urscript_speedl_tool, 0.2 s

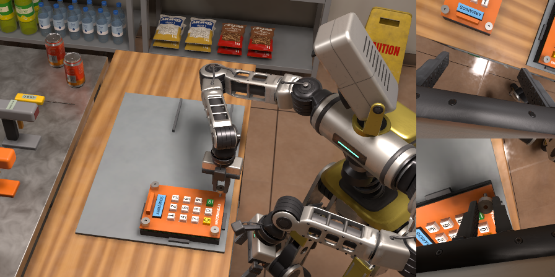R 82 1383 1195, 0 100 0, 98 0 -22, 22. L 117 1238 838, -43 90 1, 3 0 100, 110. Base. Camera 1472, 2 70 71, 100 -3 0

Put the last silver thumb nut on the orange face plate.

speedl(in_tool([0.008, 0.000, 0.035, 0.00, 0.00, 0.00]), a=5) # right
rq_move(255) # right
speedl(in_tool([0.000, 0.000, 0.000, 0.00, 0.00, 0.00]), a=5) # left
rq_move(0) # left
set_base([0.000, 0.000, 0.00])
